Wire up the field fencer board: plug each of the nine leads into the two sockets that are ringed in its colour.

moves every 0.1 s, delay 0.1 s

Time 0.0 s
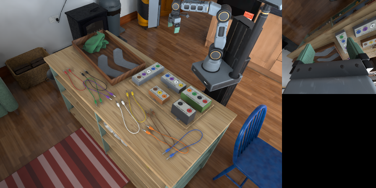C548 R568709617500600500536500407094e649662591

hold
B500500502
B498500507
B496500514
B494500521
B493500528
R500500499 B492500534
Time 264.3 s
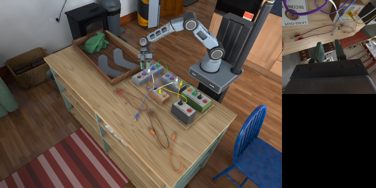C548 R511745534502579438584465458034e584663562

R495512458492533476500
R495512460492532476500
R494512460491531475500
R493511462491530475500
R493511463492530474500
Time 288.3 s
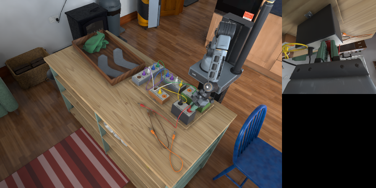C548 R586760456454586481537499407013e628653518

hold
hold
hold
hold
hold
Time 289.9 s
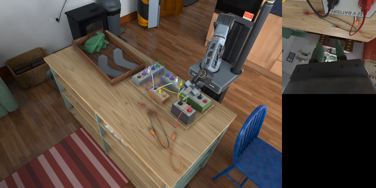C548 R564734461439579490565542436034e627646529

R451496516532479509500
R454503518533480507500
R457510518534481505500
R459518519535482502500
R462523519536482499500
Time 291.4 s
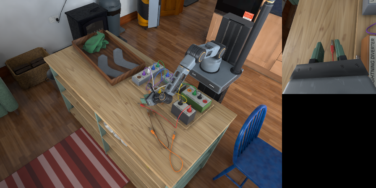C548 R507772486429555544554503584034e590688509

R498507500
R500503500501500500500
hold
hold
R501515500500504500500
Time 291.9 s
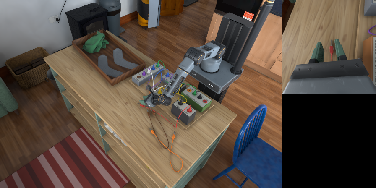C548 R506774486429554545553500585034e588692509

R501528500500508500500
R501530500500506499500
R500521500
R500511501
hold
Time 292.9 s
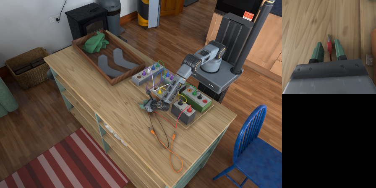C548 R506786487433554550560500580034e587704506

R499503500
R500505501
R500504501
hold
R500502500
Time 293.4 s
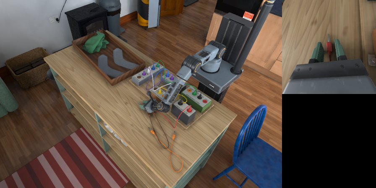C548 R506787487431550552560500580034e587707506

R500502500500500500466
hold
hold
hold
hold
hold
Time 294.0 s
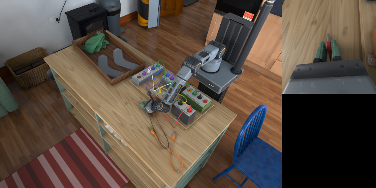C548 R506787487431550552560500580014e587707506

hold
hold
R500479500
R503456501498501501500
R509444503496504502500
R515446504495507503500
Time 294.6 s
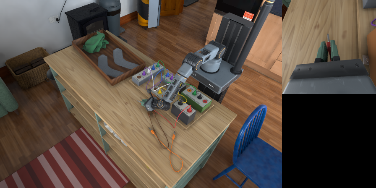C548 R507778487431550552561501580013e588698507

R519448505493509504500
R523449506491511505500
R526450506490512505500
R527452506490512505500
R527453506489512505500
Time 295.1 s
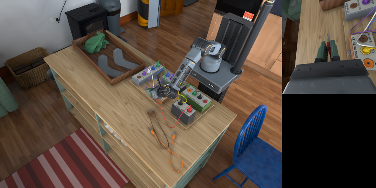C548 R517750489436553555572517567013e597674512

R529451505489513505500
R530452505489513506500
R530453504489514506500
R531454504488514506500
R532454504487515506500
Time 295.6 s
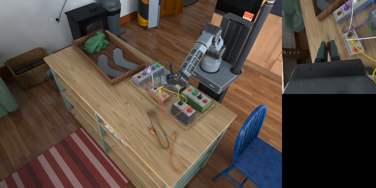C548 R533725492443558558582537544013e610657521

R534456503487515507500
R535458502486516507500
R538459501485518507500
R540462501484519508500
R541468499483519509500
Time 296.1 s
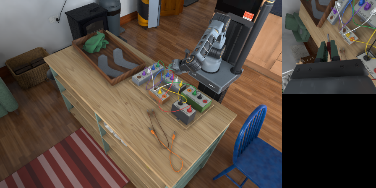C548 R551702493451566557583555508013e622646532

R541475497482519509500
R541483497482520508500
R540490496483520508500
R539499494483520508500
R538506493482520509500
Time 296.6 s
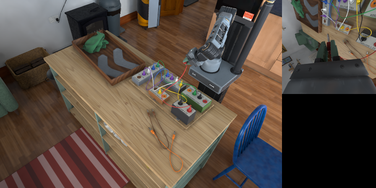C548 R573690492458576550568563462013e632641542

R537514493482520509500
R536521493482519508500
R535529492482519508500
R534535491482520508500
R532540491483519508500
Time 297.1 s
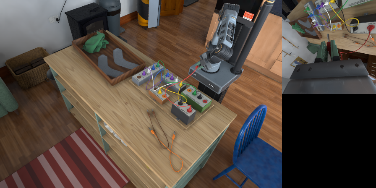C548 R593699488461584538536552423013e638639549

R531544491483519508500
R528546492483518508500
R526548492483518508500
R525548493484517507500
R525549493485517507500
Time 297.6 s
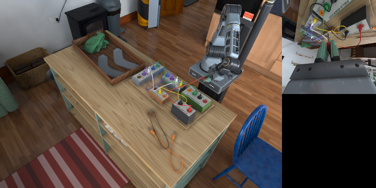C548 R609722484458587526499528404013e640640546

R523549493485516507500
R520549494486514506500
R513546497490510504500
R507540499495506502500
R503529499
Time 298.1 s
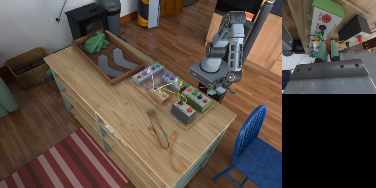C548 R620749481453587517471503404013e642644532

R501516499499501500500
R500507500
R500503500
R500501500
hold
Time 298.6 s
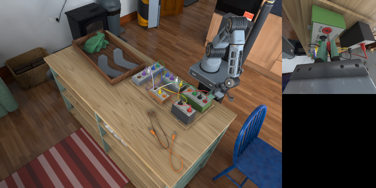C548 R621758481453587516469501405013e643647525

hold
R500503501499500502500
R500507502499500504500
R500508502
R500508500
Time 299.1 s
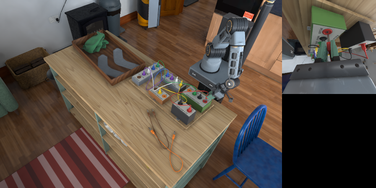C548 R621760481450585515469499405013e644648523

R500509500
R500510500
R501508500
hold
hold
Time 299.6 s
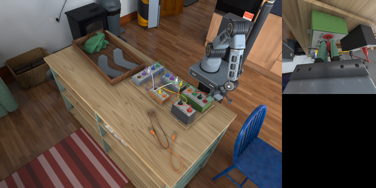C548 R621764481449585516469499405013e644650520

R500500499
R500502499
R500512499
R500522499
R500523499
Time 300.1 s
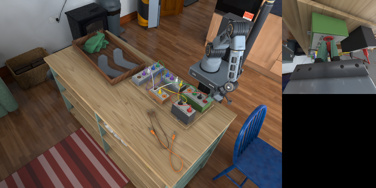C548 R621767481449585516469499405013e644651518

R501520499
R501514499
hold
R500507499
R500502499
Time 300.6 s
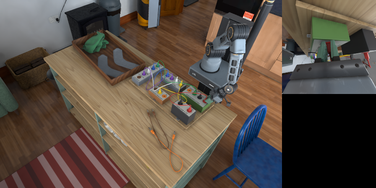C548 R621770482448584516469499405013e645654514

R500501499
hold
hold
R501499499
R501498499
hold
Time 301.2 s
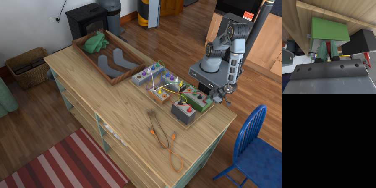C548 R621770482449585516469499405013e644653515

R501499499500500500517
hold
hold
hold
hold
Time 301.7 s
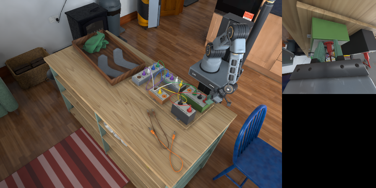C548 R621769481449585516469499405030e644653515

hold
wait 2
R505479497500499499504
R509459493500498498500
R502451489501496495500
R491455483502493492500
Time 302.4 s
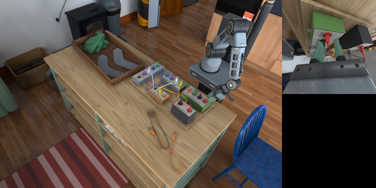C548 R623758479451586515471500404030e645649522

R480460477501490489500
R475464475500487489500
R471467472500484490500
R470470471500482490500
R468475470500480491500
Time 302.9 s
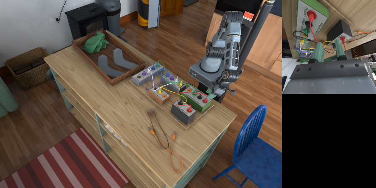C548 R611738466466594506494505400034e639644533

R465479469500477492500
R462487468500473492500
R460495468501470491500
R461507470501468492500
R463518471501467492500
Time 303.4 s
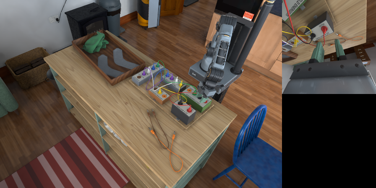C548 R592730449483598495541502409034e630647526

R466527474500468493500
R469533476499469493500
R472538477498471494500
R473540478497473495500
R474541478495474497500
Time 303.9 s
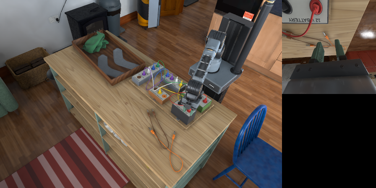C548 R574747436502599489583493445034e614663511

R475540477493476498500
R475540476492477500500
R476539476491479501500
R480537480492484502500
R486533485493489502500
